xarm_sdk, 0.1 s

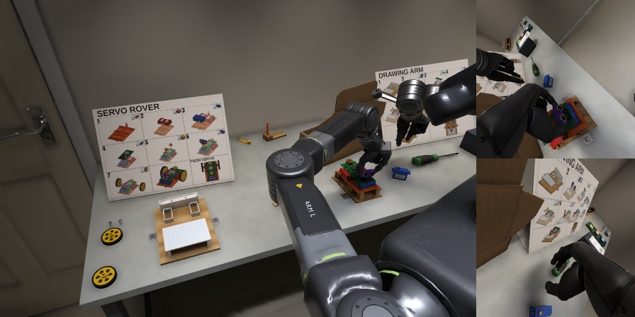R 428 -500 110, 0 0 -100, 19 -98 0, 36, tips 15 22 124, 24 72 125, 6 72 125, -10 40 66, -22 39 60. L 397 -290 88, 16 8 -98, 28 95 13, 24, tips 15 -20 124, 16 -73 125, 6 -45 63, -11 -43 56, -22 -42 51. Base. Camera -22 424 667, 70 -42 -57, -54 -84 -4
right.set_servo_cartesian([427.7, -499.6, 110.4, 179.9, 0.2, 11.0])
right.set_gripper_position(315)
right.move_thumb(15.1, 21.5, 124.3)
right.move_index(24.0, 71.9, 124.9)
right.move_middle(6.3, 72.2, 125.3)
right.move_ring(-9.6, 39.8, 66.4)
right.move_little(-21.6, 39.4, 59.9)
left.set_servo_cartesian([397.1, -289.9, 87.8, 172.7, 7.7, 162.5])
left.set_gripper_position(211)
left.move_thumb(15.5, -19.9, 124.2)
left.move_index(15.8, -72.6, 125.2)
left.move_middle(6.5, -44.8, 63.0)
left.move_ring(-10.5, -43.0, 56.1)
left.move_little(-22.0, -41.8, 50.6)
base.move(0.0, 0.0, 0.0)

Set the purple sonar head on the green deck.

right.set_servo_cartesian([427.6, -499.6, 110.4, 179.9, 0.2, 11.0])
right.set_gripper_position(313)
right.move_thumb(15.1, 21.9, 124.3)
right.move_middle(6.2, 72.4, 125.4)
right.move_ring(-9.7, 39.8, 66.5)
right.move_little(-21.5, 39.4, 60.0)
left.set_servo_cartesian([397.7, -291.3, 86.9, 174.3, 10.2, 162.7])
left.set_gripper_position(77)
left.move_thumb(17.2, -44.8, 117.3)
left.move_index(18.2, -48.3, 118.1)
left.move_middle(6.5, -44.8, 62.9)
left.move_ring(-10.7, -43.3, 56.1)
left.move_little(-21.6, -41.9, 50.5)
